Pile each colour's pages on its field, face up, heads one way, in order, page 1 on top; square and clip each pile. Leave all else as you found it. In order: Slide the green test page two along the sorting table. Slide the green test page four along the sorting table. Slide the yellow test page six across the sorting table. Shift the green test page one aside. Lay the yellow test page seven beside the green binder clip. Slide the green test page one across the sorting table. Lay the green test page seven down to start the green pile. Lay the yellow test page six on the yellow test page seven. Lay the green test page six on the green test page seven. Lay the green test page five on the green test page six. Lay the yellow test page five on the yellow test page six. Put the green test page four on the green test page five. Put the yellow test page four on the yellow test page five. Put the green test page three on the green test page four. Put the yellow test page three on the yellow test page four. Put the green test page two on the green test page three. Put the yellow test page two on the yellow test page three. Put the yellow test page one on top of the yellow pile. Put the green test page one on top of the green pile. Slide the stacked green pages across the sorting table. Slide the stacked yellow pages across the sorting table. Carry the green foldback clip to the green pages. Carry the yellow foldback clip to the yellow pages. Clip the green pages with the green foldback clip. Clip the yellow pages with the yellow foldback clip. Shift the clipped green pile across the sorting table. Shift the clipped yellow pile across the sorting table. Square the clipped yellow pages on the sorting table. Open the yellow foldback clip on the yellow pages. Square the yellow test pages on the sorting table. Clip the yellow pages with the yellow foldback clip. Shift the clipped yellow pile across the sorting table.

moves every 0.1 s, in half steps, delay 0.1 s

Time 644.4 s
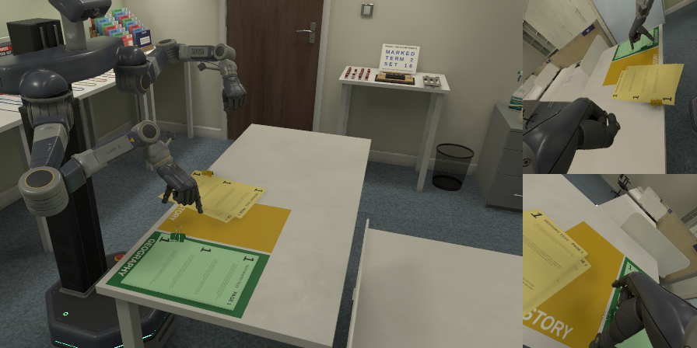C527 R444662520492600500595508469072t515488623i515605624m506544574r491540566l479539560e378624465 L472632637500600500459500591000t534435602i520458563m505459564r490463559l478463554e400588704

R476482603505502504500e594498555
R476482603504502506500e596480560
R478484595504500506500e589454557
R486490557503500503500e553460534
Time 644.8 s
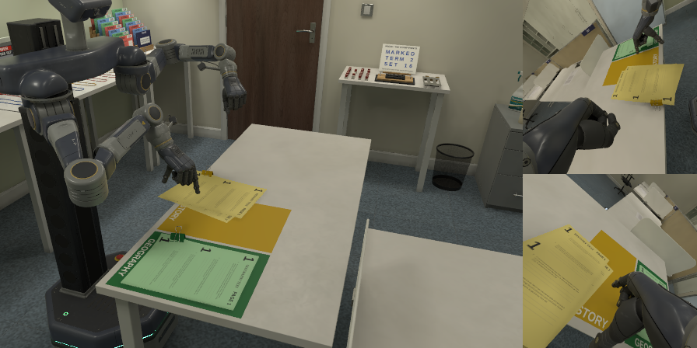C527 R439658543488599503594512468072t515488623i515605624m506544574r491540566l479539560e399621476 L472632637500600500459500591000t534435602i520458563m505459564r490463559l478463554e400588704

R495496517
hold
hold
hold
